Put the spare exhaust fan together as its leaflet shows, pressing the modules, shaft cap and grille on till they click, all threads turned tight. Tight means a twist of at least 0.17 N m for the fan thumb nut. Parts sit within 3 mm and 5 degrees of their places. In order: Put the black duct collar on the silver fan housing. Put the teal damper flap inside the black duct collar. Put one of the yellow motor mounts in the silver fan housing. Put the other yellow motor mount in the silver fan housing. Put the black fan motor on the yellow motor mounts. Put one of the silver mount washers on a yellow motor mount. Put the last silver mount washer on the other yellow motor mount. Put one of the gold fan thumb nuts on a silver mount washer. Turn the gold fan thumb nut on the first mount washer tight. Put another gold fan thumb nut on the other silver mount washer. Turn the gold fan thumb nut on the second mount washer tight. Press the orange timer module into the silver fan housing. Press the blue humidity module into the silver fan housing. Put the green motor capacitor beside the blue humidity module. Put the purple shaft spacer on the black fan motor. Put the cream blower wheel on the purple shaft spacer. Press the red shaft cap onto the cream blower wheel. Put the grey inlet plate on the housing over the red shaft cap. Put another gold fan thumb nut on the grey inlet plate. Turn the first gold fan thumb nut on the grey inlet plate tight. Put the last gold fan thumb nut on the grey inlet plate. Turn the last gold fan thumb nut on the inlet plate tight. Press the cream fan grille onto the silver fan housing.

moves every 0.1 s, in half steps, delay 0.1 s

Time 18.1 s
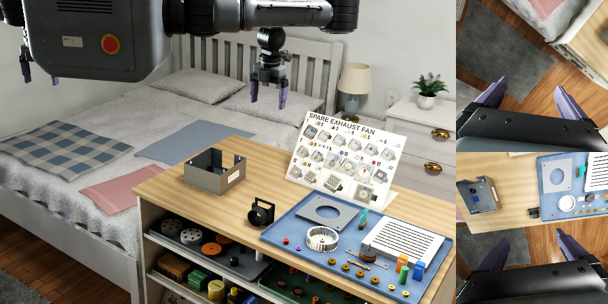C525 R535632629500600500583500443094e570547569 L341628662500600500598500480094e287545617

R500524500e500524500 L500524500e500524500
R500530500e500532500 L500530500e500532500
R500538500e500538500 L500538500e500538500
R500546500e500542500 L500544500e500542500
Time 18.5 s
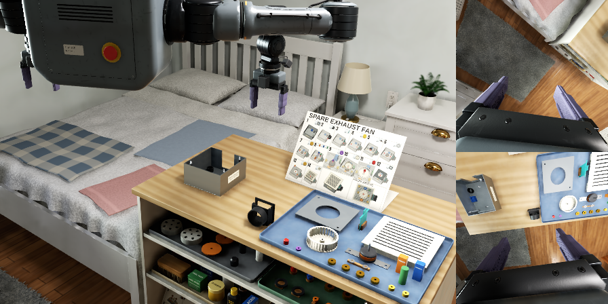C525 R535638629500600500583500444094e570552569 L341633662500600500598500480094e287549617

R500550500e500544500 L500552500e500544500
R500550500e500546500 L500552500e500546500
R500548500e500546500 L500546500e500544500
R500542500e500544500 L500542500e500544500
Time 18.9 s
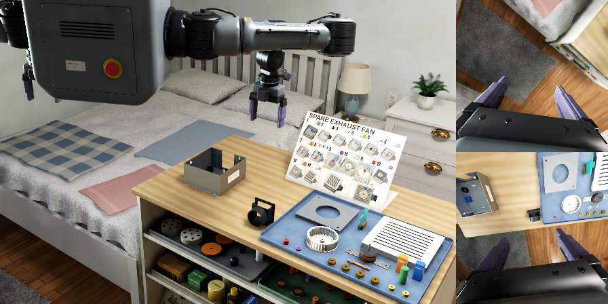C525 R535649629500600500583500444094e570562569 L341645662500600500598500480094e287559617

R500544500e500542500 L500544500e500544500
R500542500e500542500 L500542500e500542500
R500540500e500542500 L500540500e500540500
R500538500e500540498 L500538500e500540500
